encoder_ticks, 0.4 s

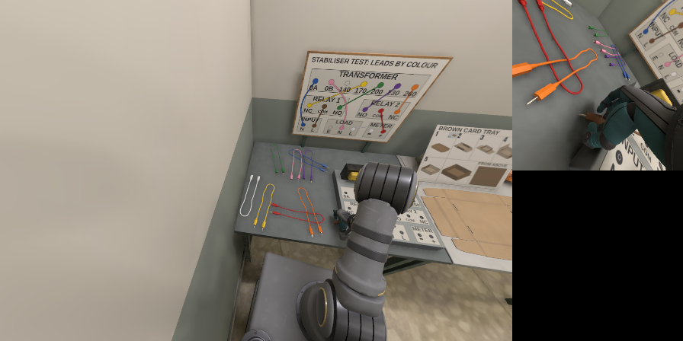R joints -1 43 -29 129 118 44 -152, 412 -95 22, 2 -5 -100, 93 37 0, 13, tips 14 21 91, 15 57 91, 5 36 62. Torso joints 597. Base. Camera 14 179 765, 62 17 -77, 26 -97 0
2031,2532,1719,3520,3393,2552,320,13,14,21,91,15,57,91,5,36,62,597,0,0,2048

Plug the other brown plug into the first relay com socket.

2032,2534,1719,3520,3396,2553,317,8,14,25,91,15,53,91,5,36,62,597,0,0,2048
